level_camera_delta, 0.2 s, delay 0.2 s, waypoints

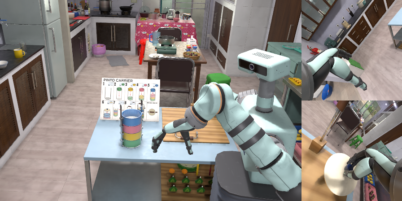R 457 896 1845, 2 100 9, 19 -9 98, 17, tips 13 23 104, 20 52 105, 5 53 105. L 77 468 654, 0 100 0, 99 0 -15, 81, tips 13 10 103, 18 -89 104, 3 -90 105. Base. Camera 988, 1 43 90, 100 -3 0

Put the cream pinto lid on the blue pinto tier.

R501490500500500500485t501512497i499493498m500495498 L500500499500500499500 B500500500
